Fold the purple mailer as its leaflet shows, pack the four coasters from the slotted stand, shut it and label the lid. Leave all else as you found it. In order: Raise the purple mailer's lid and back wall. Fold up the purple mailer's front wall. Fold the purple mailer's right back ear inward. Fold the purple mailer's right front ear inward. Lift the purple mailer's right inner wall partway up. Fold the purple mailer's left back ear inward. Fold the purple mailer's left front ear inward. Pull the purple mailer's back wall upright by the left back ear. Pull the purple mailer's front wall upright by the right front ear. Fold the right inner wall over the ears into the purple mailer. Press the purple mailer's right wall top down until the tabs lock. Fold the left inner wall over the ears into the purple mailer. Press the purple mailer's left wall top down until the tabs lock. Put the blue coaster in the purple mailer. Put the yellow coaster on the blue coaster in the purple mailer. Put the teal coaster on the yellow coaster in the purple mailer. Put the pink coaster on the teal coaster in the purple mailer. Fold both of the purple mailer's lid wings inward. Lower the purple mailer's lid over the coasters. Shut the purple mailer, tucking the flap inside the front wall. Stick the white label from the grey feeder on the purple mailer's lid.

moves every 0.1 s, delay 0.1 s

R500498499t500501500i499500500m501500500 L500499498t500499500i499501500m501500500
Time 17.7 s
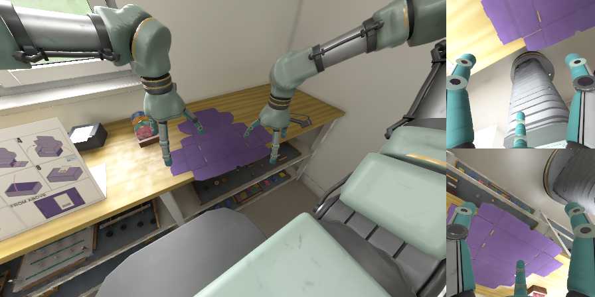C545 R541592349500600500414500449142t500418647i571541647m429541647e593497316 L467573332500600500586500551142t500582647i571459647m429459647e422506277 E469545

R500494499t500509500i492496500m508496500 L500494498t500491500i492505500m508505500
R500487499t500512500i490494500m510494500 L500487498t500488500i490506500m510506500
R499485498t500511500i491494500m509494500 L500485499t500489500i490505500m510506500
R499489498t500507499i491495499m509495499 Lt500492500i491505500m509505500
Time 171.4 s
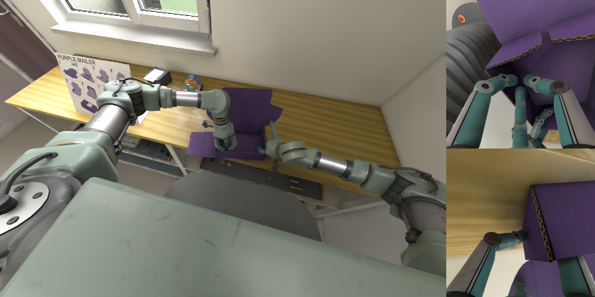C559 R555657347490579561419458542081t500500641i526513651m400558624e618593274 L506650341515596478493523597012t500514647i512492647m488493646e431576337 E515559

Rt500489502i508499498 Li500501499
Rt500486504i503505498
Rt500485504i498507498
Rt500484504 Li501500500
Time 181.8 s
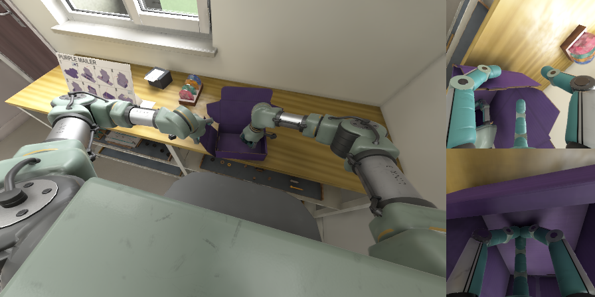C559 R534662356493599513430504429000t500491642i505503642m493504643e588580305 L479629356506581559415473545072t500545647i538480647m461478646e406577327 E515559

L537488500500491496500i498500499
L535495501499493496500i499499499
L533498501499494496500
L527501502496494493500i500498500
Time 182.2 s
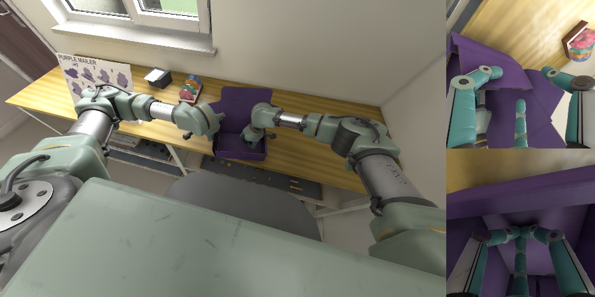C559 R534662356493599513430504429000t500491642i505503642m493504643e587579305 L491626356504581559410478537071t500545647i537480646m461478646e420577334 E515559

L516504503492493490500i500497500
L506508504488493486500i501497500
L500509504486493484500
L499510504486493483500i501496500
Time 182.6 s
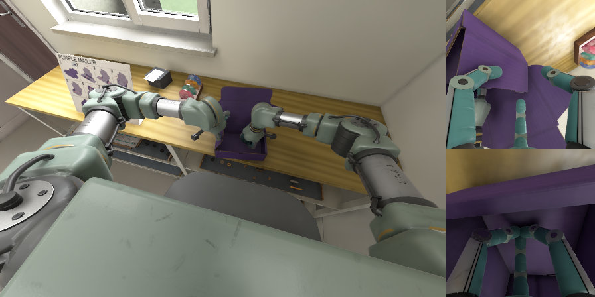C559 R534662356493599513430504429000t500491642i505503642m493504643e587579305 L495629357511586550405495531072t500545647i537480646m461478646e419579333 E515559

L499510504486493483500i502495501
L500510504486493483500
L500510504487493483500i502495501
L500511504487493483500
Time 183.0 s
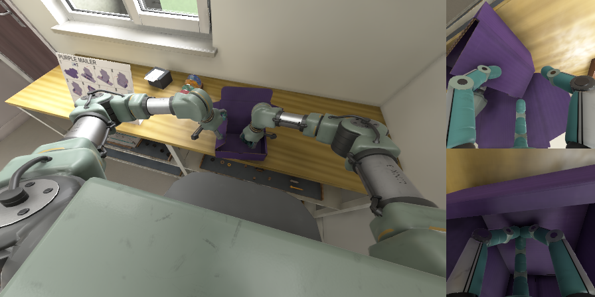C559 R534662356493599513430504429000t500491642i505503642m493504643e588579305 L495632358526590536404519522073t500545647i538479646m461478646e411581328 E515559

L500511505487493483500i502495500
L500511505486493483500
L499510505486493483500
L500510504486493484500
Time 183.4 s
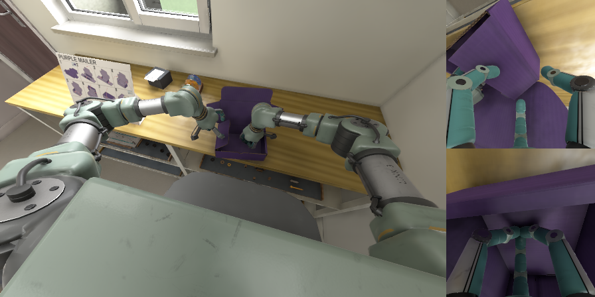C559 R534662356493599513430504429000t500491642i505503642m493504643e588579305 L495636359541588524409540509074t500545647i539477646m461478646e405584323 E515559

L500511504486493484500i501497501
L500511504486493484500
L499512504486492483500i500498501
L500509504489493486500
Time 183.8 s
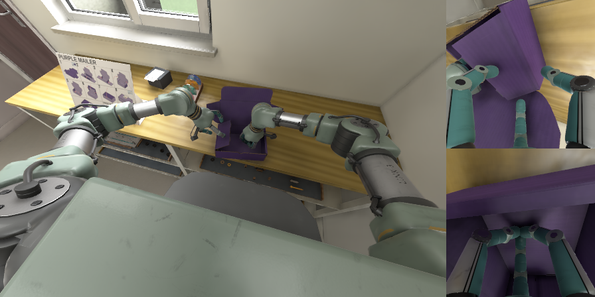C559 R534662356493599513430504429000t500491642i505503642m493504643e588579305 L495640360557581513419558493075t500545647i541475647m461478646e401587319 E515559

Li499499500
L501502501i498500500
Li498501500
hold
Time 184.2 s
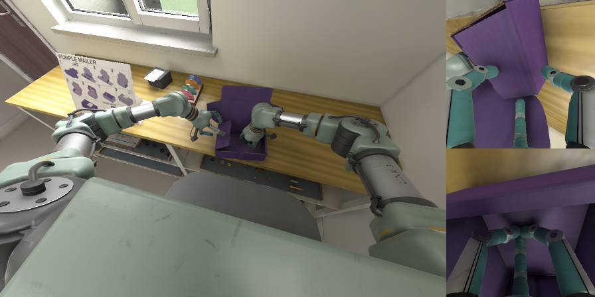C559 R534662356493599513430504429000t500491642i505503642m493504643e588579305 L495641361562577511424563487075t500545647i540475647m462477646e400588317 E515559

Li498502500
L503502500502503502500
L506504500504510505500i497503500
L510506499506516508500
L512507499507519510500i498504500
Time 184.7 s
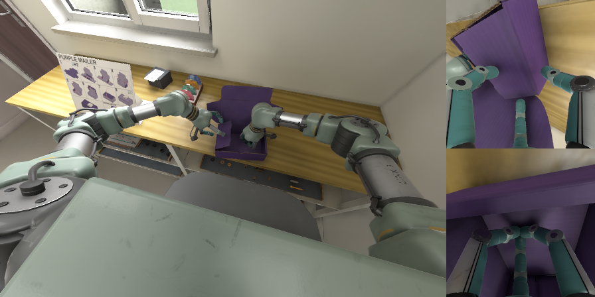C559 R534662356493599513430504429000t500491642i505503642m493504643e588579305 L497642361561579508421561496074t500545647i538475647m461478646e402588319 E515559

L512507498508519511500
L511507498509518512500i500504500
L510508496510516513500i502504500
L509508496512511515500
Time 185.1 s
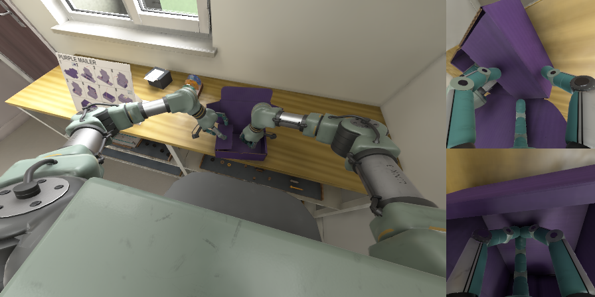C559 R534662356493599513430504429000t500491642i505503642m493504643e587579305 L500644360551586504415550519072t500545647i535477646m461478646e409588324 E515559

L508509495514508516500i504503500
L507508496515507516500i505502501
L506508496515509514500
L504507497514511513500i505500501
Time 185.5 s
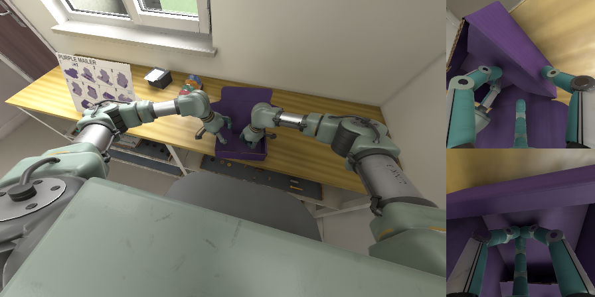C559 R534662356493599513430504429000t500491642i505503642m493504643e587579305 L502648359536592515411529534072t500545647i537479646m461478646e415588327 E515559

L501505496513506511500
L499503495512497508500i505500501
L497500494511487504500i506500500
L495499493510482502500
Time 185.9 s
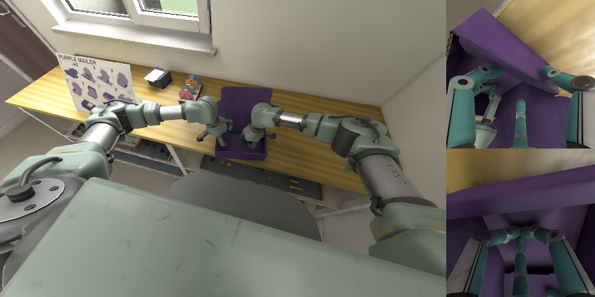C559 R534662356493599513430504429000t500491642i505503642m493504643e587579305 L501649358526592528408514538073t500545647i538478647m461478646e418589328 E515559

L494498493510480501500i506500500
L495498493510480501500
L495499493510480500500
L495500493509480498500
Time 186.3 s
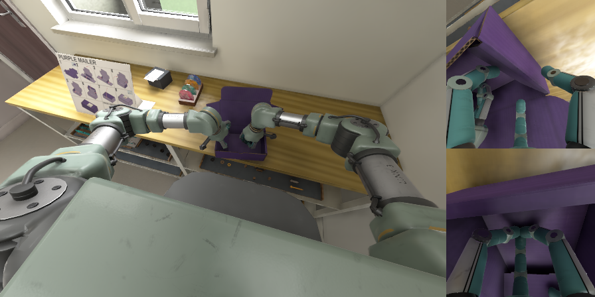C559 R534662356493599513430504429000t500491642i505503642m493504643e587579305 L500648356517588544402510517074t500545647i540477646m461478646e420593327 E515559

L494500494507480496500i504501501
L494501494506480494500
L494502493505480492500
L494503493505480491500i501502500
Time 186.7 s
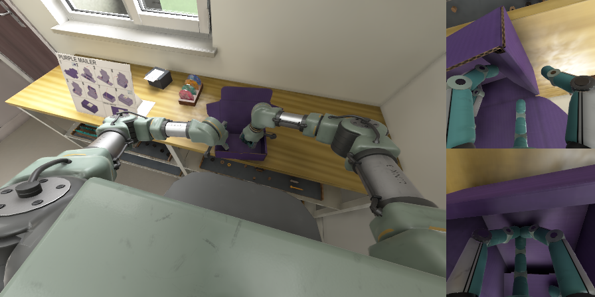C559 R534662356493599513430504429000t500491642i505503642m493504643e587579305 L498648354511583554401516494075t500545647i541477647m461478646e421598324 E515559

L494503493505480491500
L494502493505480491500
L494502495504483493500i500502500
L496501497502489496500i499502500
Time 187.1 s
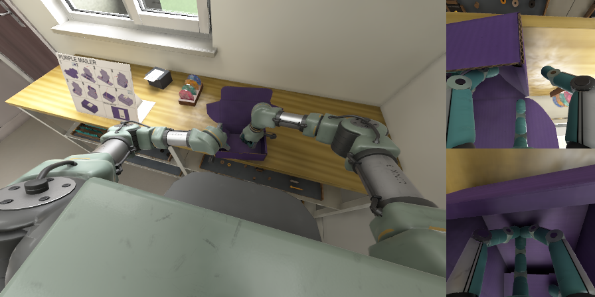C559 R534662356493599513430504429000t500491642i505503642m493504643e587579305 L496648352506579561408527474076t500545647i542477647m461478646e422604320 E515559

L498501499
Li498503500
Li497503500
hold
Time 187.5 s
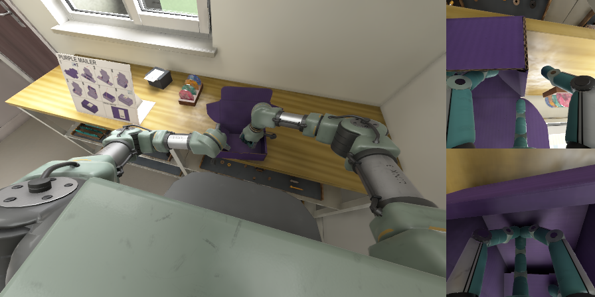C559 R534662356493599513430504429000t500491642i505503642m493504643e587579305 L495649352505579561409529470076t500545647i542477647m461478646e422606319 E515559

Lt500487501i500499500m486492500
Lt500493504i494503500
Lt500493503i491505501m486492499
Lt500492503m486492498
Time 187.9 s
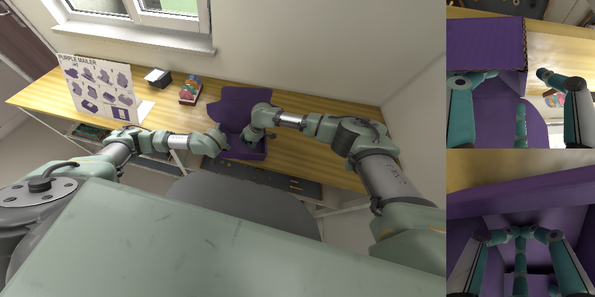C559 R534662356493599513430504429000t500491642i505503642m493504643e587579305 L495649352505579561409529470079t500537650i539476647m448470647e422606319 E515559

Lt500488500m486492497
Lt500486499m486492496
Lt500485498m486492495
Lt500485497m486492494
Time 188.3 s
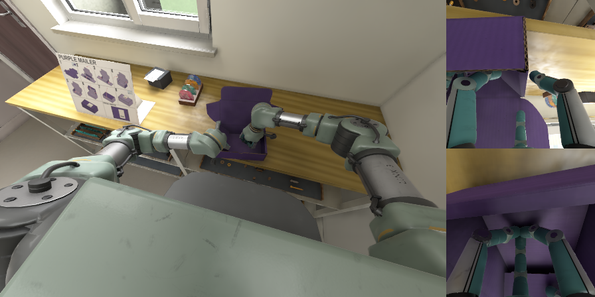C559 R534662356493599513430504429000t500491642i505503642m493504643e587579305 L495649352505579561409529470078t500520650i535477648m431460643e422606319 E515559

Lt500488497m488493494
Lt500486495m490494495
Lt500483493m493496496
Lt500482492m495497497
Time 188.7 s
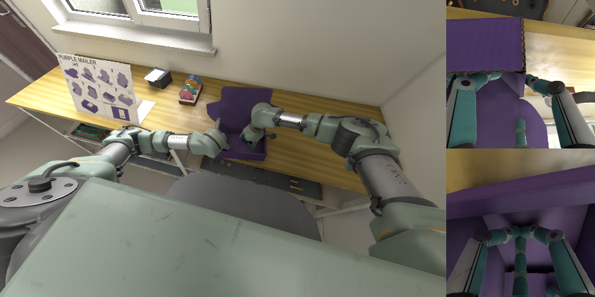C559 R534662356493599513430504429000t500491642i505503642m493504643e588579305 L495649352504579561409529470083t500512648i535476648m418453636e422606319 E515559

Lt500481491m495497498
Lt500480489
Lt500481489m496497498
hold
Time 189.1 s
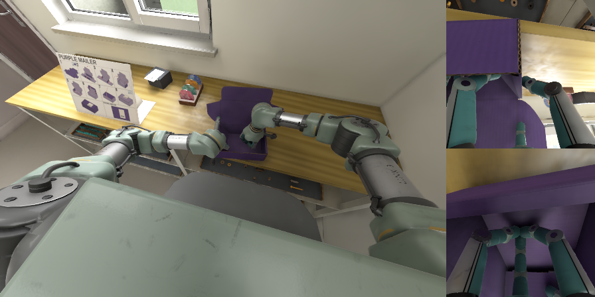C559 R535662356493599513430505429000t500491642i506503642m493504643e588579305 L494649352504579561409528469085t500508647i535476648m412449634e422606318 E515559

hold
L505499501500501497500
L505504501500502494500
L504508501499502492500
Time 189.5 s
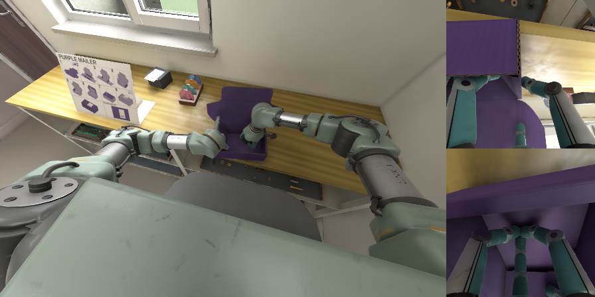C559 R535662356493599513430505429000t500491642i506503642m493504643e588579305 L494650352506579561410530470084t500506646i535477648m411448634e421605318 E515559

L505510502498503491500
L506513502498503491500t500504502m495498497
L507514502498503490500t500510505
Ri497499499 L507514501t500514507m495498497
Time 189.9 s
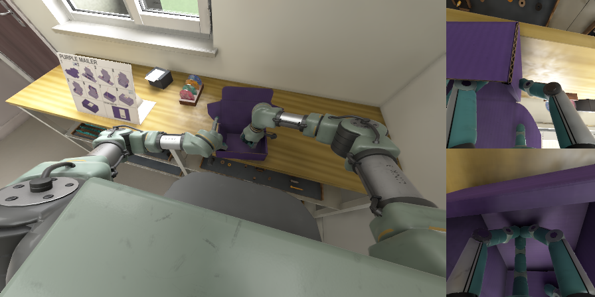C559 R535662357493599513430505429000t500491642i506503642m493503643e588580305 L494653353516579560412539472087t500509647i533478648m407447631e416604317 E515559

Lt500511505m496497496
Lt500503502m496497496
Lt500493497m496497495
Rm504498498
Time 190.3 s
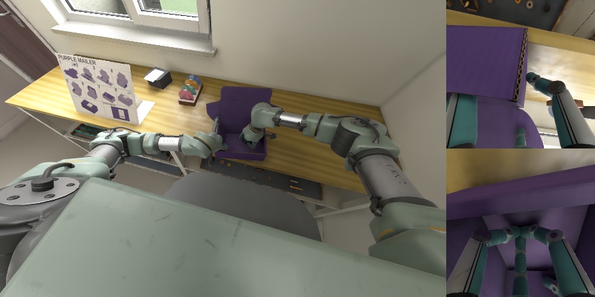C559 R534662356493599513430504429000t500491642i506503642m493504643e587579305 L494655353519579559413542472095t500517651i531479648m404444628e414604315 E515559

hold
Lt500487493m498499498
Lt500482490
Lt500478487
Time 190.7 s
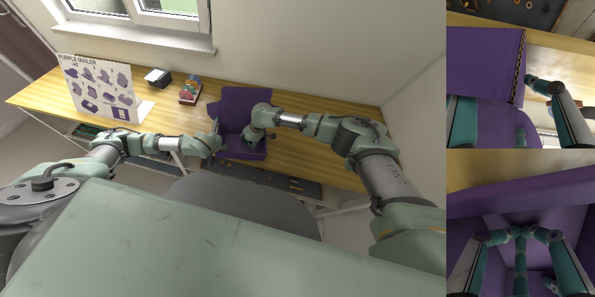C559 R534662356493599513430504429000t500491642i506503642m493504643e588579305 L494655353518579559413541472091t500511647i531479648m404444628e414604315 E515559

Lt500477485i493507500m497499497
Lt500478484i495506501m496499496
Lt500478484
Lt500479484
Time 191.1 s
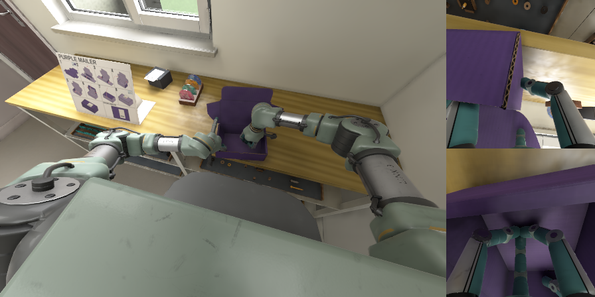C559 R535662356493599513430505429000t500491642i506503642m493504643e588579305 L494656353518579559413541472086t500506644i529480649m403444627e414604315 E515559

Lt500479483
Li497505500m497498497
Lt500480484
hold
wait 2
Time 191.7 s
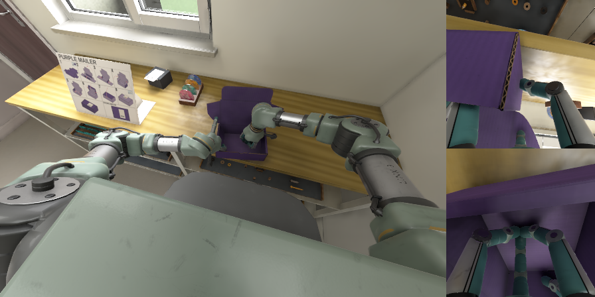C559 R535662356493599513430505429000t500491642i506503642m493504643e588579304 L493656353518579558413541472087t500504643i529479649m401443625e414604315 E515559

R499506496499500501500t500501501i498499499m504498499
R498499499t500498502i502501501m499500501
R494497500498505505500t500494504i507504504m494503503 L507495500
R488497501497510510500t500492504i508505504m492505504
R484498501496515513500t500492504i507505504m493505503 Lm502501502
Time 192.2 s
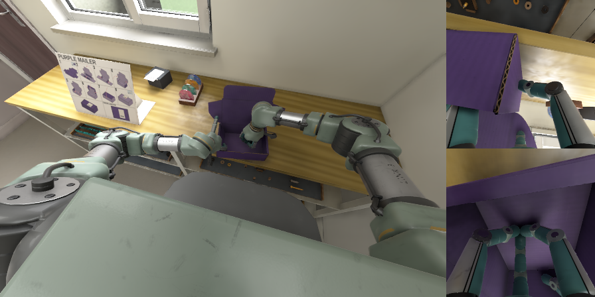C559 R533661356490599512427501432007t500488645i510504644m489506645e588579304 L494656352519579558413541472087t500502641i529477649m400442624e413604314 E515559

R482499501495516515500t500493503i507506504m496503502 Lt500484487i497509499
R481500501495516515500i506506503m499501500 Lm502502502
R481501501495516515500t500496502 Lm502502502
R481502500495516515500i504505502 Lm503503503
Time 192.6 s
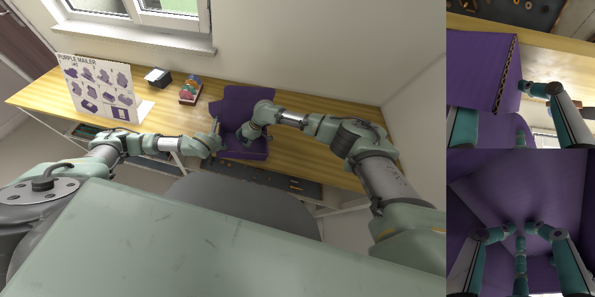C559 R527660357476597510416485447018t500483647i516509647m486508646e588582303 L494656353519579559413541472085t500502641i530477649m403444627e413604315 E515559

R481502500495516516500i502502501 Li496509499
R481502500495516516500t500498501i498499499
R481502499495516516500i497497499 Lm497498497
R481502499495516516500 Lm497497497
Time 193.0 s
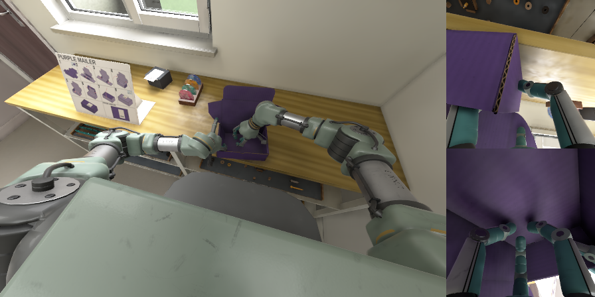C559 R520659358462592511412468465018t500484646i516510647m486508646e588585301 L494656352519579558413541472083t500502640i530477649m405446629e413604314 E515559

R481502500495517516500t500497502 Lm497496497
R481502500495517516500 Lm498496496
R481501500495516515500 Lm498496496
R482503499t500495503 Lm500499499
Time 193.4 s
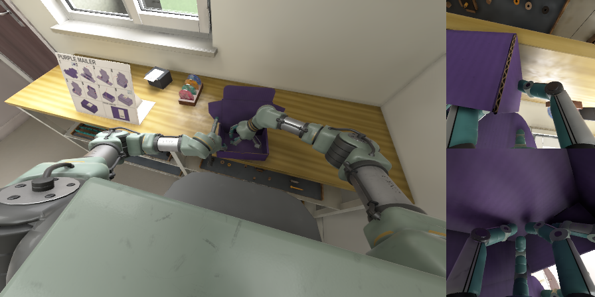C559 R514659359449585515414451484015t500486646i514508647m486508646e588590299 L494656352519579558413541472085t500501640i530477649m403442626e413604314 E515559

R483504499498505506500
R482505499t500493503
R483506499 Lm499502500
R483505498t500491504 Lt500483486m497502499
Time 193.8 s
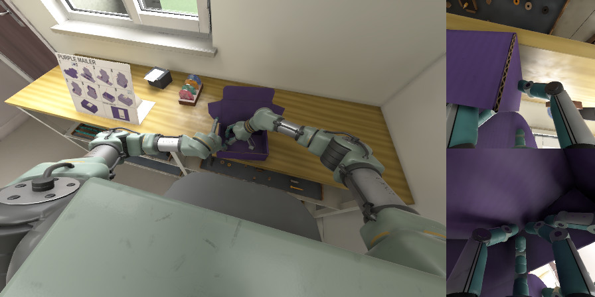C559 R508660360445582516416446489015t500487645i514508647m486508646e585592299 L494656352518579558413541472085t500501640i530477649m403443627e413604314 E515559

R484504498 Lm498502499
R484503498t500490504 Lm499500499
R481503498t500490504i500503500m499502501 Li495508499m501500501
R479503498t500490504i500505501m499504502e482501505 Lm502499501
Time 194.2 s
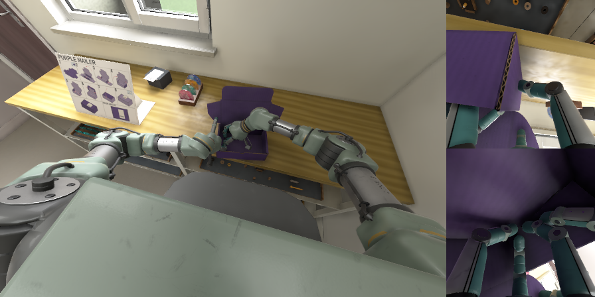C559 R505660361446582516416447489012t500485646i514502645m487503644e582592300 L493656353518579559413541472085t500502640i530478649m402445627e413604314 E515559

R477503497t500490504i501506502m498506504
R476503497t500490504i502509504m496508505
R475504497i502511504m494510505 Lm499499499
R477505496t500491503i502514505m494515506 Lm498499498
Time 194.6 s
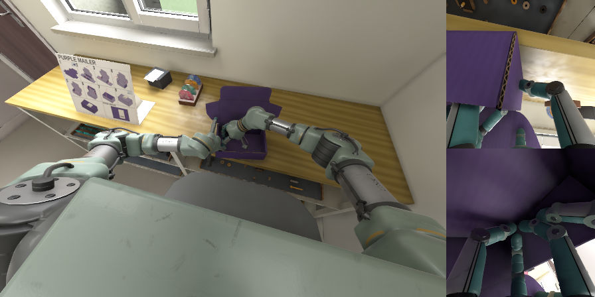C559 R501659361447583516416448489013t500483647i514496643m489498643e579591302 L492656353517579559413540471084t500504641i529479649m403444628e412604314 E515559

R480505496i502517506m493518507 Lm497499497
Ri503520506m492520507
Ri503522506m491522507 Lm498500498
Ri504523506m490523507
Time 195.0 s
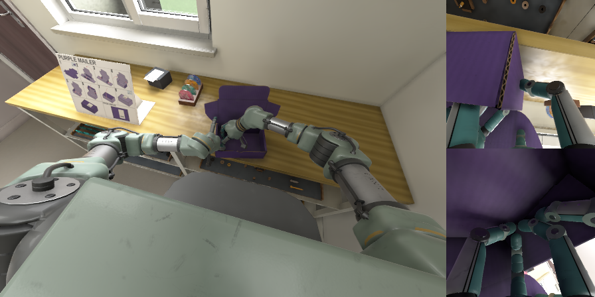C559 R501659362447583516415448489013t500483647i515497643m489499643e578591302 L492656353517579559413540471085t500504641i529480649m402444627e412604315 E515559

Rt500492503i504525507m489525508
Rt500492503i504524506m488523508
Ri505524505m489522506 Lm500498499
Ri504523503m490519504 Lt500487492i499502498m499497498
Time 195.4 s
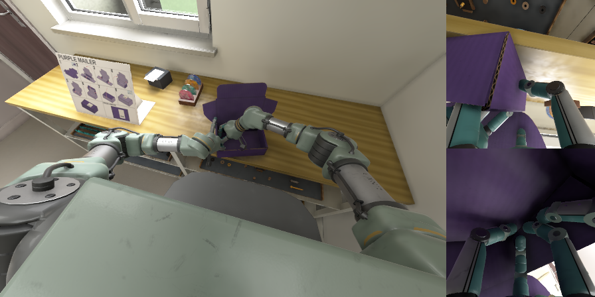C559 R500660361447583516415448489017t500485646i514508647m485511648e577591302 L492656353517579559413540471080t500503641i525484648m403445627e413604314 E515559

Rt500490504m492516503 Lt500487494i495504501m499496497
Rt500489504m492514503
L508495499500501498500t500486493m499499498
Rt500488504i503518502m492512502 Li496502500m498500499
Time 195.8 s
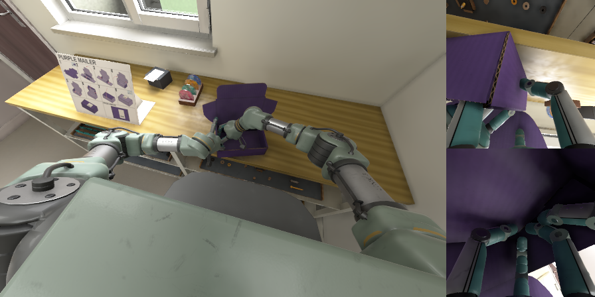C559 R500660362446583516416447489017t500486645i514510647m485512648e577592302 L492656352517579559413540472079t500505643i523487650m405443628e412604314 E515559

L508497500m498501499
Ri504517502m493511502
Rt500487505m493510503 Lm501502502
Lm502503502
Rm494509503 Lm501501501
Ri504516502m494508502
Lm499499498
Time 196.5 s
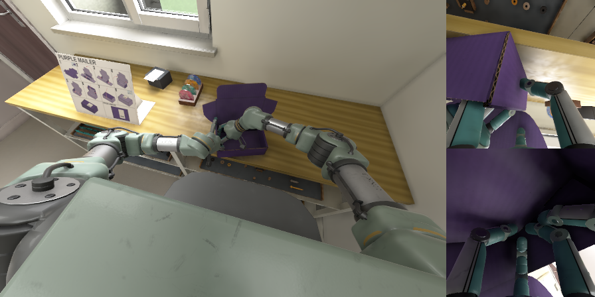C559 R500660362446583516416448489018t500485645i514509647m484511647e577592302 L492656352518579558413540472077t500505643i522488650m405445629e412604314 E515559

Rt500486505m494507502 Lm499499499
Rm495506502
Lt500494498i501499498
Ri504515503m496505503 Lt500498501i487507496m499499499
Rm496505502 Lt500498500i486507495
Rm496504502 Lt500490494i486507494
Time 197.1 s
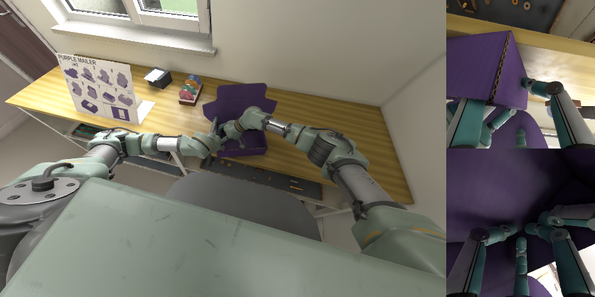C559 R499660362446583516416448489018t500484646i514509647m484511648e577592302 L493655352518579559413541472080t500508646i520491649m402443626e412604315 E515559

Rm497504502 Lt500479486i486506494
Li486505494
Rt500487505m497504501 Li486505493
Ri505516503m498503501
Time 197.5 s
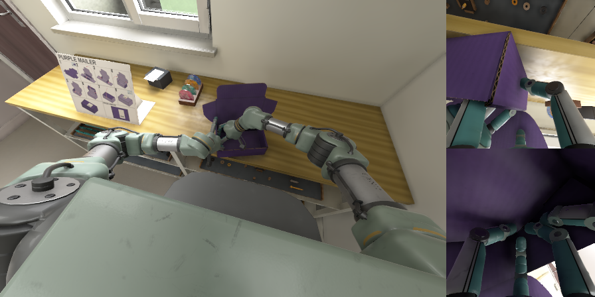C559 R499660362446583516416447489018t500484646i514508647m484510648e577592302 L493656352518579558413540472076t500505644i518492647m402443626e413604315 E515559

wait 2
R502495494m499502501
R515486493t500488505m499502500
R523475492t500489505 Li486505494m501501501
R524464493m501499499
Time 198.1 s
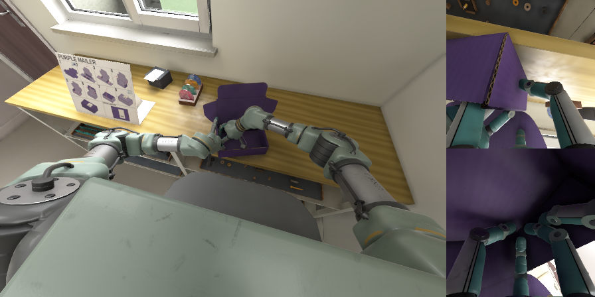C559 R502657360446582516416447489024t500478649i513512647m483511648e583590301 L494656352519579558413541472074t500502642i517488647m402443626e414604314 E515559

R518454495t500502500i504511501m502497499 Lt500486490i488510494
R511450497t500509497i501504500 Lt500486489m500501500
R505463498t500509496i498491498 Lt500486489i488512493
R502480499t500506497i496487498 Lt500485488m499500499
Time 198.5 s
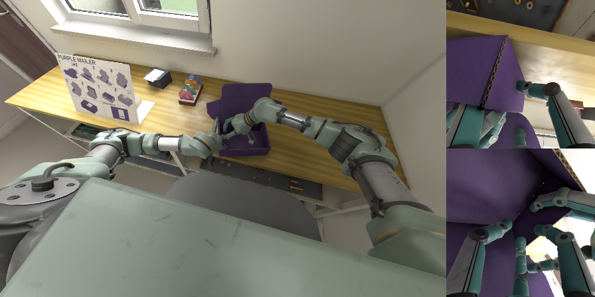C559 R508643359445582516416446489029t500479649i517524649m485509647e590581302 L494655352519579558414542472073t500499641i517486647m404444628e413604314 E515559

R501494499i497487498
R501497499i498492499
hold
R500498498500501501500t500505500i496496500m504497500
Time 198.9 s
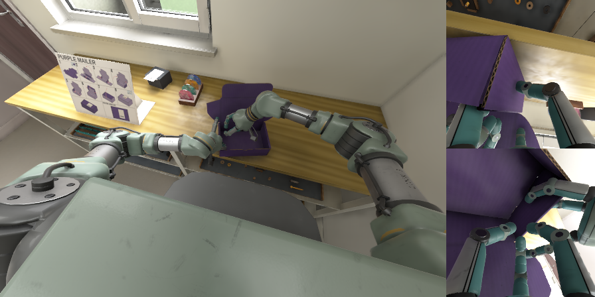C559 R508640359445582515416446489018t500483647i515509647m485509647e591580302 L494656352519579558414542472073t500498640i517486647m404445628e413604314 E515559

R496498500499503507500t500506500i495496500m505497500
R492498502497506515500t500501499i498498499m502499499 L501499498
R489499503496508520500t500505497i492496496m507496496 L501500499
R488499503496509522500t500502500i499499500m502499500
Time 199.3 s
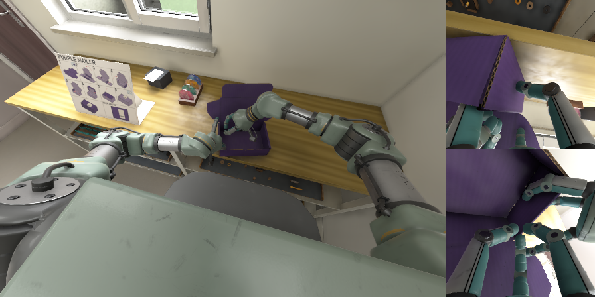C559 R506640360438576516422438494009t500487646i511506647m489506646e592585299 L494656352519579558414542472073t500498640i517486647m404445628e414604314 E515559

R486499502497508520500t500501501
R484500501497507518500i502501501
R480501500498504512500e488517496
R479503500
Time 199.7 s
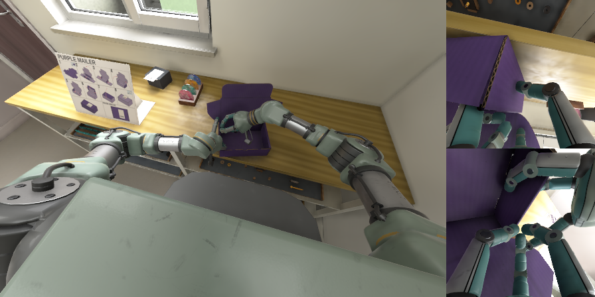C559 R500640361423561520438421503006t500489647i509505647m491505647e590594295 L494656352519579558414542472073t500498640i517486647m404445628e413604314 E515559

R484506499 L500499499
R493509499
R497512498 L501499499
R499513497
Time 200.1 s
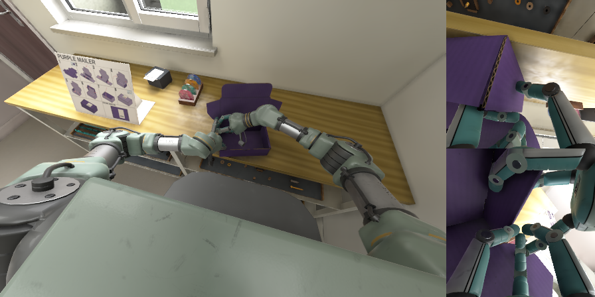C559 R496642361421559520441419504004t500491645i510505646m491505647e587596296 L494656352519579558414542471073t500498640i517486647m403446628e413604314 E515559

R500515497 L502499499
R500516497t500493503
R499517498t500490505 L501499499
R499516498t500486508
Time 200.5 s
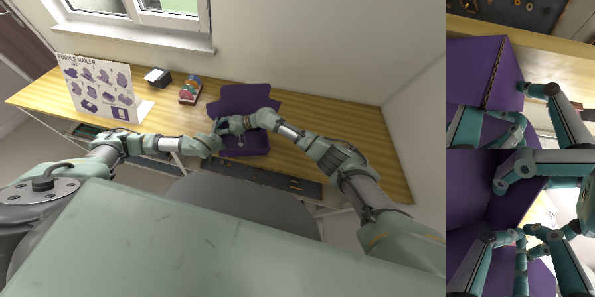C559 R496644362421558520441419504001t500499641i510507647m490507647e585598296 L494657353519579558414542472073t500499640i517486647m404445628e413604315 E515559

R499516497t500481510 L501500500
R498516497t500477512 L502501500
Rt500472513
Rt500469514
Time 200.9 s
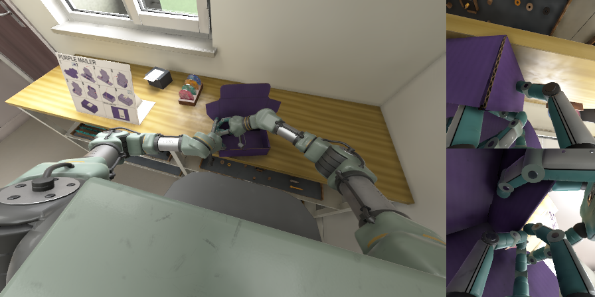C559 R496646363421558521442419504005t500504638i511508647m489508648e584599296 L494657353519579558414542472074t500499640i517486647m404445628e413604315 E515559

Rt500465515 Lm498498498
Rt500461516 Lm497498497
Rt500458516 Lm497497496
Rt500455516 Lm498498497
